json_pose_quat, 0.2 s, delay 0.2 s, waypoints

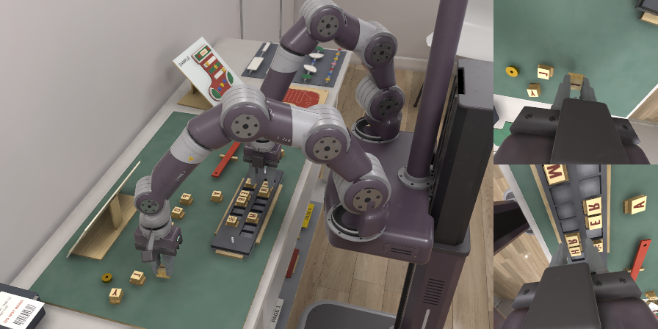R 341 -24 71, 1 0 -100, 100 -2 1, 39. L 477 346 68, 1 -1 -100, -100 -6 -1, 23. Base. Camera 21 1082 991, 25 -76 -60, -95 -30 -2
{"right": {"position": [0.341, -0.024, 0.071], "rotation": [0.002, 0.716, 0.698, 0.005], "gripper": 0.039}, "left": {"position": [0.477, 0.346, 0.068], "rotation": [0.001, 0.727, -0.687, 0.006], "gripper": 0.023}, "base": [0.000, 0.000, 0.000]}

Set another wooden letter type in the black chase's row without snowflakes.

{"right": {"position": [0.412, -0.082, 0.077], "rotation": [0.014, 0.770, 0.638, 0.015]}, "left": {"position": [0.445, 0.267, 0.085], "rotation": [0.002, 0.727, -0.687, 0.005], "gripper": 0.021}, "base": [0.000, 0.000, -0.001]}
